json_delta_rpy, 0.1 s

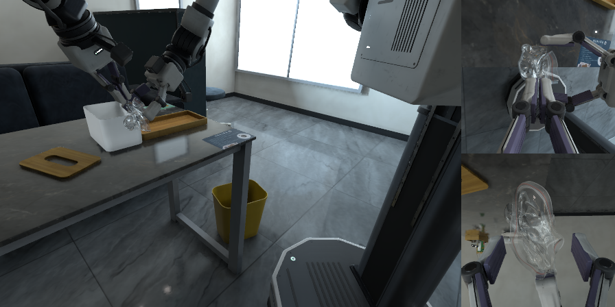R 678 -9 921, 48 59 -64, -77 64 1, 74. L 696 27 967, -17 -48 -86, -56 -67 48, 2. Camera 479 547 1096, -3 -89 -45, -100 2 4

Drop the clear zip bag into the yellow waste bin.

{"right": {"position": {"x": 0.7, "y": 0.6, "z": -1.0}, "rotation": {"roll": -0.2, "pitch": -0.1, "yaw": 0.1}}, "left": {"grip": 0.00}}
